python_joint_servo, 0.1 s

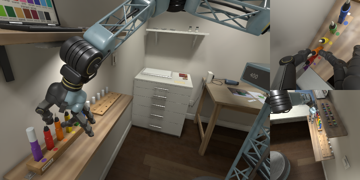R joints 30 72 58 92 78 -52 58, 901 43 117, 44 -13 -89, -89 -23 -40, 24, tips 0 -25 176, 30 122 159, 0 22 178, -30 122 159. Torso joints 694. Base. Camera 643 451 443, -3 -91 -41, -100 0 7
arm.servo_j([0.524, 1.253, 1.011, 1.605, 1.361, -0.916, 1.010])
arm.gripper.move(0.024)
arm.move_thumb(0.000, -0.025, 0.176)
arm.move_index(0.030, 0.122, 0.159)
arm.move_middle(0.000, 0.022, 0.178)
arm.move_ring(-0.030, 0.122, 0.159)
torso.move(0.694)
base.move(0.000, 0.000, 0.000)

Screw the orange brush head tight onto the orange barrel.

arm.servo_j([0.515, 1.242, 0.995, 1.602, 1.379, -0.906, 0.833])
arm.gripper.move(0.006)
arm.move_thumb(0.000, -0.020, 0.176)
arm.move_index(0.030, 0.125, 0.157)
arm.move_middle(0.000, 0.018, 0.178)
arm.move_ring(-0.030, 0.125, 0.157)
